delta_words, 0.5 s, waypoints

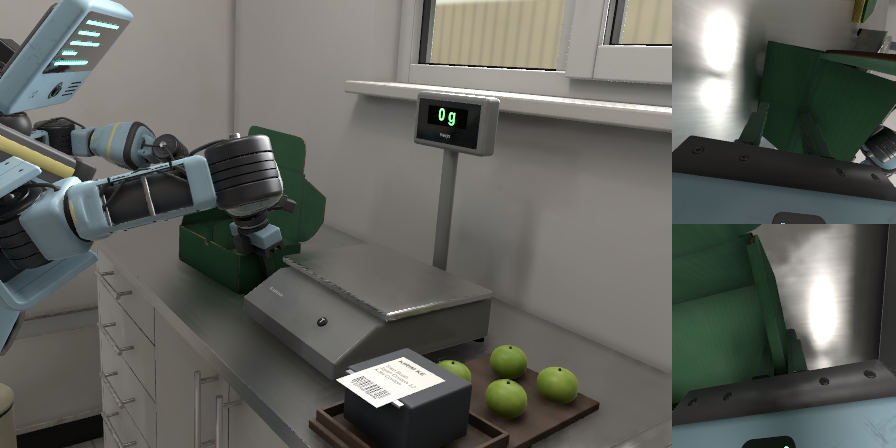R -119 437 1235, 23 94 25, 68 2 -73, 9. L -290 377 1427, 50 68 -53, 47 -73 -49, 41. Base. Camera 464, 1 25 97, 100 -5 0

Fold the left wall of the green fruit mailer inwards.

R left 2 down 1 away 2 tipnear 1 tipright 1 close 9 L right 19 near 21 tipaway 14 tipleft 9 open 2 B500500500
